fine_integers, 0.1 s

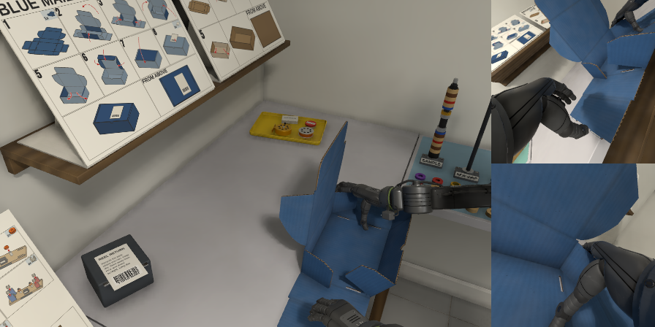R 490 -162 788, 47 10 -88, 86 -26 43, 81, tips 12 -32 89, 18 101 98, 4 100 99, -10 101 95, -24 98 78. L 354 226 820, 36 -16 -92, -84 38 -39, 50, tips 13 -8 105, 18 -71 105, 4 -71 105, -11 -71 102, -23 -73 92. Base. Camera 214 721 1507, 48 -69 -54, -82 -57 0
49039,-16206,78818,22470,17556,6540,8060,1169,-3176,8898,1766,10113,9758,354,10035,9898,-1046,10096,9549,-2354,9774,7813,35382,22572,81986,-15639,24207,-4869,5002,1253,-819,10453,1788,-7064,10545,368,-7098,10516,-1064,-7136,10196,-2332,-7254,9175,0,0,0

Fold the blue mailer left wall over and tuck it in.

49176,-16289,78125,22226,17512,6576,8060,373,-2972,8887,1859,9656,10018,349,10017,9903,-1051,10085,9553,-2351,9785,7820,30908,22705,79816,-13413,23617,-7748,5055,1265,-776,10452,1784,-7100,10545,366,-7102,10515,-1066,-7129,10194,-2353,-7290,9172,3,1,-3
